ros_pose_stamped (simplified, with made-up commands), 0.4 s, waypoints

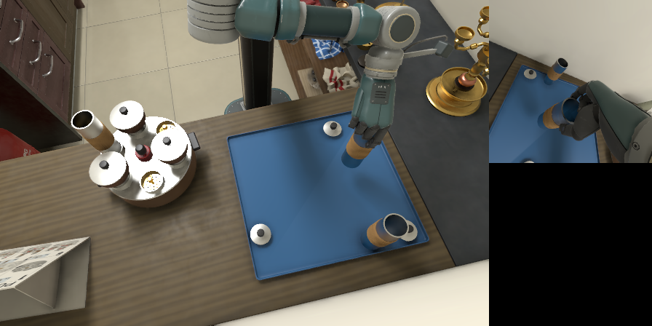R 595 -13 222, 0 0 -100, 87 -49 0, 29, tips 15 15 124, 18 75 126, 6 44 68, -10 40 60, -21 40 54. Base. Camera 825 -373 811, -41 12 -90, 37 93 -5
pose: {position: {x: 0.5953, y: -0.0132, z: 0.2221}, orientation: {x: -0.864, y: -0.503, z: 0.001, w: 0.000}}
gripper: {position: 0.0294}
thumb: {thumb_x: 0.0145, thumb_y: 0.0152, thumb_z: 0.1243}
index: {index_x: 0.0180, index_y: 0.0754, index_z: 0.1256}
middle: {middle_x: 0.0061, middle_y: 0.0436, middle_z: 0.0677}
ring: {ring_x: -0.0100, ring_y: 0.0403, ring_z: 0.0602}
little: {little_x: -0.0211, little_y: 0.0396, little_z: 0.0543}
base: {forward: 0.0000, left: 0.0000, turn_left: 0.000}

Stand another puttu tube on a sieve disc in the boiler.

pose: {position: {x: 0.5644, y: -0.1293, z: 0.2621}, orientation: {x: -0.876, y: -0.482, z: 0.004, w: -0.001}}
gripper: {position: 0.0149}
thumb: {thumb_x: 0.0182, thumb_y: 0.0471, thumb_z: 0.1163}
index: {index_x: 0.0197, index_y: 0.0432, index_z: 0.1152}
middle: {middle_x: 0.0061, middle_y: 0.0436, middle_z: 0.0642}
ring: {ring_x: -0.0100, ring_y: 0.0415, ring_z: 0.0575}
little: {little_x: -0.0212, little_y: 0.0406, little_z: 0.0520}
